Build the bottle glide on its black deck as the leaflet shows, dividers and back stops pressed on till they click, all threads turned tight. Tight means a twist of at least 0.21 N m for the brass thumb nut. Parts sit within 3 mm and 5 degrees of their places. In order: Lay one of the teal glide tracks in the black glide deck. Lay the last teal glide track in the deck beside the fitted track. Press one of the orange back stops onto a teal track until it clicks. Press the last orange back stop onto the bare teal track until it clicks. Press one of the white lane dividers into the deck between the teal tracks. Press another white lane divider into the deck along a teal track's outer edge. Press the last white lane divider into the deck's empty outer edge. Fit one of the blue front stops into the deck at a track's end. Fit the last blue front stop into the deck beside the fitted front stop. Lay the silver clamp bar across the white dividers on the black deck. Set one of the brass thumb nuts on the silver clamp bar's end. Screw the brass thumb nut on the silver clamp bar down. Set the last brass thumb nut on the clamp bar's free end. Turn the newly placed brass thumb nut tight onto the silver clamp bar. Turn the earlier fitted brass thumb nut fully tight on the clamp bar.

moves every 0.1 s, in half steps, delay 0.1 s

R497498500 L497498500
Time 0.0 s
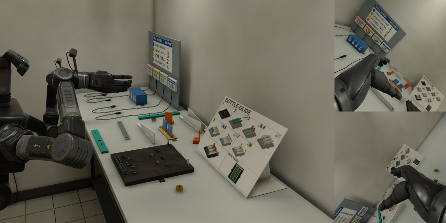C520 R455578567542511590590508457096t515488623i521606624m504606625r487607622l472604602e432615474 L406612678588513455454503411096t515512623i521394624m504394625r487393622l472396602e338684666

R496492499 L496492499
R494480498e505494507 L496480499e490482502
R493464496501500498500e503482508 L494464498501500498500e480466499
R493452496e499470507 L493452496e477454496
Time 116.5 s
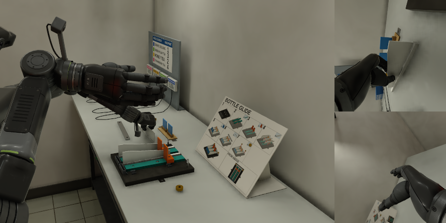C520 R493542428575511565564508424096t515488623i521606624m504606625r487607622l472604602e434586357 L480669644484573566405508469002t515462625i524446626m506444625r490460566l478461560e396595605

Lt501489496i499507497m500503498
Lt504472487i496515494m499510494r500500498l501500498
Lt506457476i495520490m499515490r500500497
L498490499t508454472i494520489m498517489l501500497
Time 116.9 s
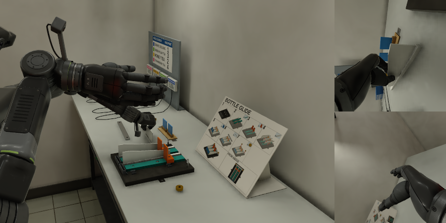C520 R493542428575511565564508424096t515488623i521606624m504606625r487607622l472604602e434586357 L480669644484573566405508469000t514462625i523450626m506447625r490460566l479461559e396595605

L498482499m499518488r500500497
L500484497t509456473i495522489r500500497l500500498
Li493521489m498520488l500500498
L500496497502500501500r500500497l500500498
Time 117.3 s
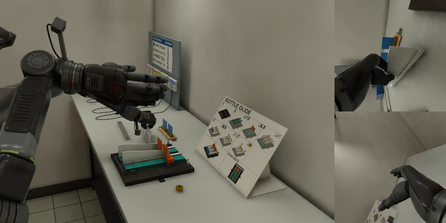C520 R493542428576511565564508424096t515488623i521606624m504606625r487607622l472604602e434586357 L480667644484573566405508469000t514459624i524449626m507446625r490460562l479461556e395594605

hold
Lr500499497l500499498
L498488496
L500472487500502500500
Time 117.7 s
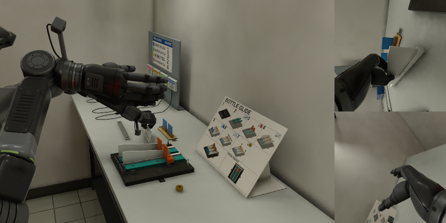C520 R493542428575511565564508424096t515488623i521606624m504606625r487607622l472604602e434586357 L480667644484573567405508469000t514459624i525450626m506446625r490460559l479460554e395594605

L502458473501508498500t509457473r500499498l500499498
L504450456500518497500e474476509
L502444439500526497500e463476513
L504438427501532498500i492521489r499498499l500499499
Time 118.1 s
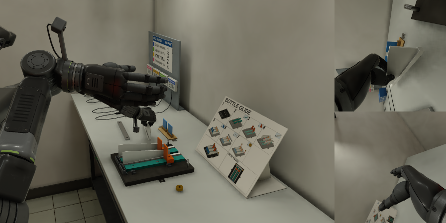C520 R493542428575511565564508424096t515488623i521606624m504606625r487607622l472604602e434585357 L481659637490573568403509477000t514459624i525450626m506446625r490459556l478459551e390590607

L505438417500536500500
L507430414500540497500
L506432413500542497500
L505434415500544497500
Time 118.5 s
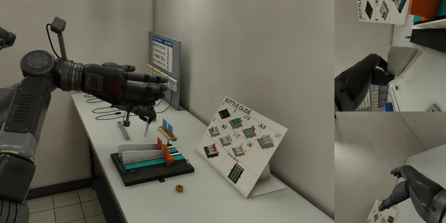C520 R493542428575511565564508424096t515488623i521606624m504606625r487607622l472604602e434586357 L483648623507572569400510500000t514459624i525450626m506446625r490457556l478458551e383589609

L507432414500546497500
L507438414498546499500e475488502
L509448410497546497500e486490501
L511462401497548497500e496490499
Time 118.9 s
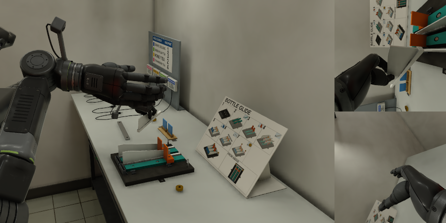C520 R493542428575511565564508424096t515488623i521606624m504606625r487607622l472604602e434586357 L485635605529572563406511531000t514459624i525450626m506446625r490457556l478458551e376588610

L510482398498546499500e507490498
L512496397498546499500
L512508397497544497500
L512514397497544497500
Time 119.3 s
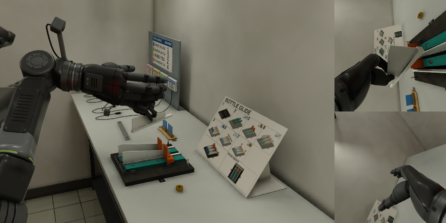C520 R493542428576511565564508424096t515488623i521606624m504606625r487607622l472604602e434585357 L488630584549572548421513560000t514459624i525450626m506446625r490457556l478458551e377585610

L511516401498540499500
L511516404498538499500
L510518411498534499500t510457473i492522488m498520487e546484486
L508520426497526500500
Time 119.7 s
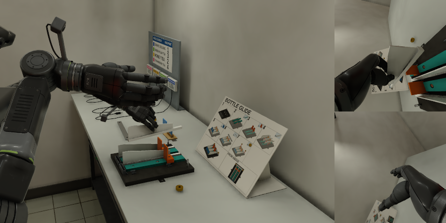C520 R493542428576511565564508424096t515488623i521606624m504606625r487607622l472604602e434585357 L491633563562572531442515580000t514459624i525450626m506446625r490457556l478458551e384584608

L507522446497518500500
L503526466498510499500
L501520483
L500510494500502500500
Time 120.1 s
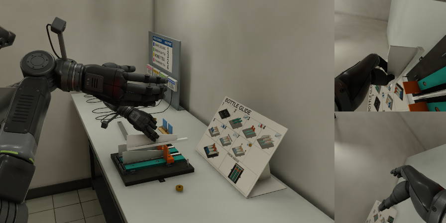C520 R493542427576511565564508424096t515488623i521606624m504606625r487607622l472604602e434585357 L493638550566572521455516588000t514459624i525450626m507446625r490457556l478458551e392584606

hold
hold
hold
L497502500498500499500
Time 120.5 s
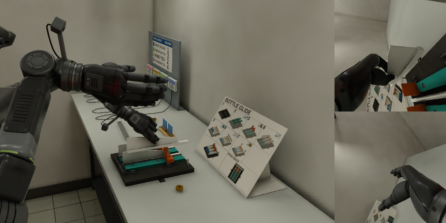C520 R493542428575511565564508424096t515488623i521606624m504606625r487607622l472604602e434585357 L494640549566572521455516588000t514459624i525450626m507446625r490457556l478458551e393585606

L497508500
L498526499498500499500
L498540499
L498554499
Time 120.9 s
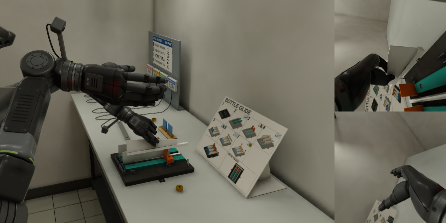C520 R493542428575511565564508424096t515488623i521606624m504606625r487607622l472604602e434585357 L493644549567572520455517588000t514459624i525450626m507446625r490457556l478458551e393587606

L500558500
L498554499
L497546500
L497534500
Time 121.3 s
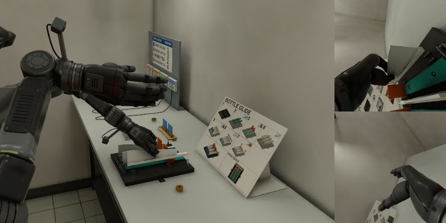C520 R493542428575511565564508424096t515488623i521606624m504606625r487607622l472604602e434585357 L493657549567572520455517588000t514459624i525450626m507446625r490457556l478458551e394597606

L498526499t511456473
L498514499
hold
hold
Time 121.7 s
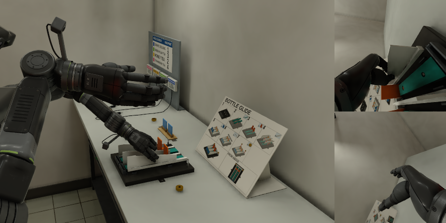C520 R493542428575511565564508424096t515488623i521606624m504606625r487607622l472604602e434585357 L493661549567572520455517588000t515459624i525449626m507446625r490457556l478458551e394600605

hold
hold
hold
L500496500
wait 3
L500500500
L500502500498500499500
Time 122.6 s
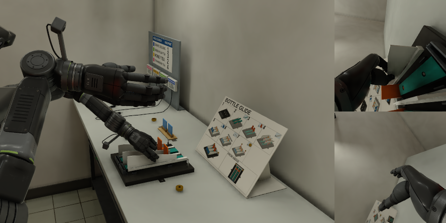C520 R493542428575511565564508424096t515488623i521606624m504606625r487607622l472604602e434585357 L493660549567572520455517588000t515459624i525449626m507446625r490457556l478458551e394600605

L500504500
L500506500
L498508499
L498508499
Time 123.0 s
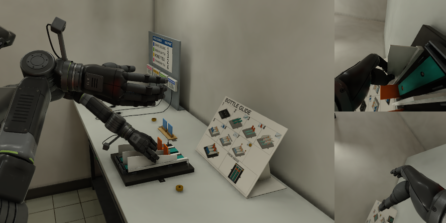C520 R493542428575511565564508424096t515488623i521606624m504606625r487607622l472604602e434585357 L494662549567572519456518588000t515459624i525449626m507446625r490457556l478458551e394602605

L498506499
L497508500
L499508502
L500508500
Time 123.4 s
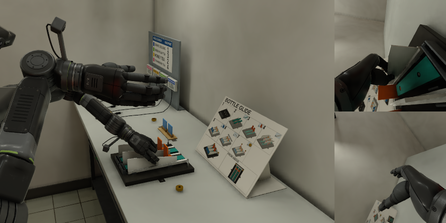C520 R493542428575511565564508424096t515488623i521606624m504606625r487607622l472604602e434585357 L493664549567572519456518588000t515459624i525449626m507446625r490457556l478458551e394603605

L499510502
L500512503
L500516503
L499520504
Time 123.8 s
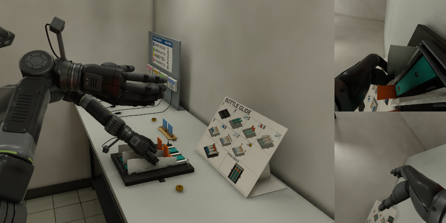C520 R492542427576511565564508424096t515488623i521606624m504606625r487607622l472604602e434585357 L493664549568571519456518588000t514459624i525450626m507446625r490457556l478458551e394604605

L499522504
Lt512456472i492523488
Lt508457473i492522488m498519488
hold
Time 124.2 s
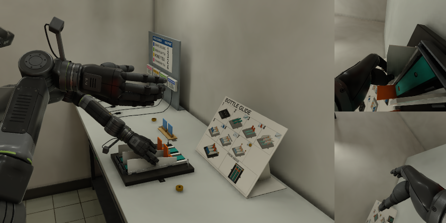C520 R492542427576511565564508424096t515488623i521606624m504606625r487607622l472604602e434585357 L493665549568571519456518588000t513459624i524450626m506446625r490457556l478458551e393605605

L500520506
hold
L500522506
L501526508
L501528508
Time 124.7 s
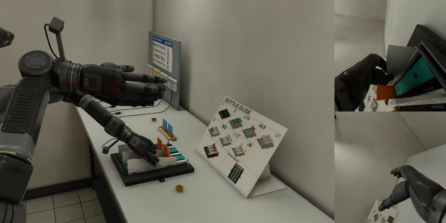C520 R492542427576511565564508424096t515488623i521606624m504606625r487607622l472604602e434585357 L493665549568570519456519588000t512459624i524450626m505446625r490457556l478458551e393605605

L501530508
L501532508
L501534508
L501534508
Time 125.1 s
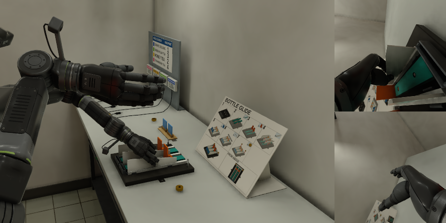C520 R492542427576510565564508424096t515488623i521606624m504606625r487607622l472604602e434585357 L493665549569570519456519588000t512459624i524450626m505446624r490457556l478458551e393606605

hold
L501534508
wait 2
L502522507t505477490i496511495m500510495
L502510504t501500500i500501500m500501500
L503502503t500501500i500499500m500499500
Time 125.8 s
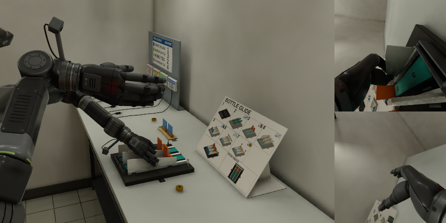C520 R492542427576511565564508424096t515488623i521606624m504606625r487607622l472604602e434586357 L493665549568571519456519588000t512459624i524449626m505445625r490457556l478458551e393605605

L504496501t500501500i501499500m500499500
L503490500t500501499i500498499m500498499
L502486501t500502500i501494501m500498500
L500474503t501508499i501487500m500491500r500501504l500502503
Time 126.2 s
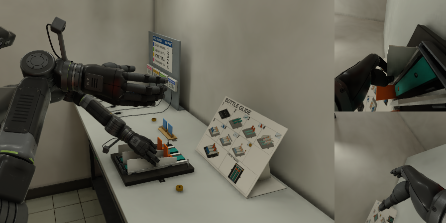C520 R493542428575511565564508424096t515488623i521606624m504606625r487607622l472604602e434585357 L494664549567572519456518588002t512462624i524449626m505443624r490457556l478458551e394603605

L497464503500498500500t502503500i500490498m500497501l500501503
L494458510499490502500t502506500i499489498m500493501r501503504l501502505
L490462521499478504500t502503500i499495499m501496500r500501505l501501502e486478507
L490466531499466507500i500498501m501498500r500501505l501502503e486484507
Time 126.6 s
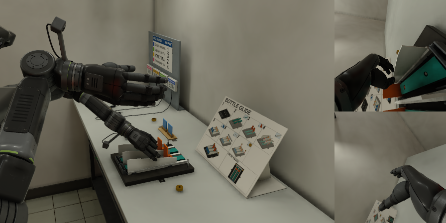C520 R493542428576511565564508424096t515488623i521606624m504606625r487607622l472604602e434585357 L493657551565572522451518585016t514468624i524437625m505437625r490459560l478460555e392599606

L489470535499458507500t501501500m501501500r500500504l501501503e492492503
L487474539496452507500i500501500
L487476539496450507500r500500502
L489482541496448507500l500500502
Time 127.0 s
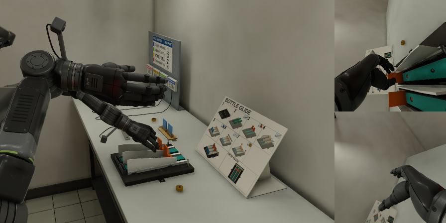C520 R493542428576511565564508424096t515488623i521606624m504606625r487607622l472604602e434585357 L490652559552576539427516566019t515470624i524436625m507436625r490460565l479461558e391598607

L489486541496448507500
L489488543495446506500
L486490544494446508500
L487494546492446506500e525494490
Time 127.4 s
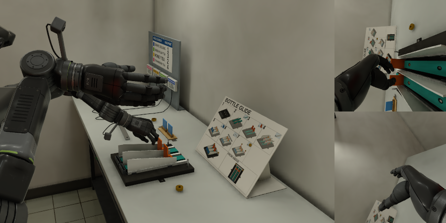C520 R493542428576511565564508424096t515488623i521606624m504606625r487607622l472604602e434585357 L488649567534579551409514538018t515470624i524437625m507436625r490460566l479461560e393598606

L487498549493444505500
L488500551493446505500
L487504549493448505500
L488502545493454502500
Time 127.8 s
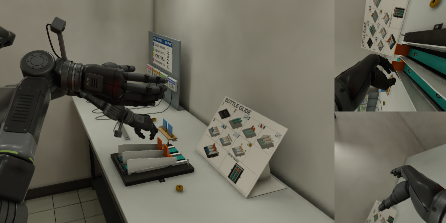C520 R493542428576511565564508424096t515488623i521606624m504606625r487607622l472604602e434585357 L484649577509583554401511500018t515470624i524437625m507436625r490460566l479461560e398597604

L489504541494462500500
L490504533496472502500
L492502525497478500500
L494500513
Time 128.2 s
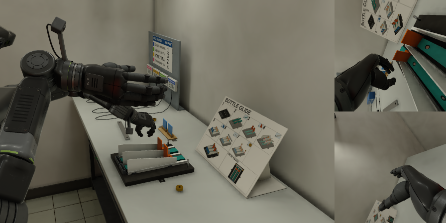C520 R493542428575511565564508424096t515488623i521606624m504606625r487607622l472604602e434585357 L481650587492586550405509469018t515470624i524437625m507436625r490460566l479461560e400598603

L496500505500496500500
hold
hold
hold
B502502500
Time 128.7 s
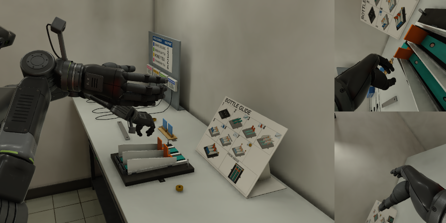C520 R493542428575511565564508424096t515488623i521606624m504606625r487607622l472604602e434585357 L480651588490586550406509466018t515470624i524437625m507436625r490460566l479461560e400598603

B507510500
L502498501 B515520500
B523531500
B530539500
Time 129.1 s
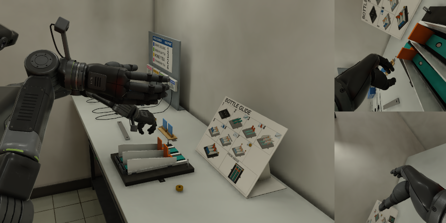C520 R495542432576510565564508424096t515488623i521606624m504606625r487607622l472604602e436585361 L483649593491586550406510466018t515470624i524437625m507436625r490460566l479461560e402598608

B535546500
B538550500
L500498497 B538551501
B537549501
